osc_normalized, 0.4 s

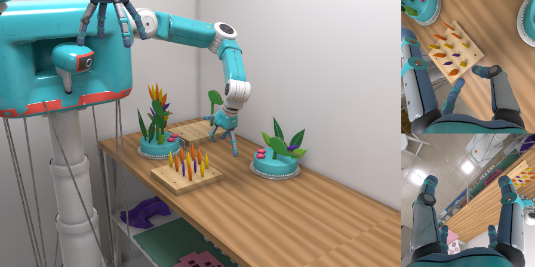R 420 21 603, 0 0 -100, 0 100 0, 126, tips 0 -73 123, 72 0 123, 0 72 123, -72 0 123. L 209 472 188, -43 -1 -90, -2 100 0, 23, tips 0 18 123, 96 0 108, 0 -18 123, -97 0 108. Base. Camera 1278 -329 738, -77 52 -37, 56 83 -1

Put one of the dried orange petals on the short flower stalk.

[-0.003, 0.000, 0.001, 0.000, 0.000, 0.000, -1.00, 0.000, 0.000, 0.000, 0.000, 0.000, 0.000, 0.000, 0.000, 0.000, 0.000, 0.000, 0.000, -0.041, -0.099, -0.052, 0.007, -0.042, 0.000, 0.62, 0.000, 0.000, 0.000, 0.000, 0.000, 0.000, 0.000, 0.000, 0.000, 0.000, 0.000, 0.000, 0.000, 0.000, 0.000]
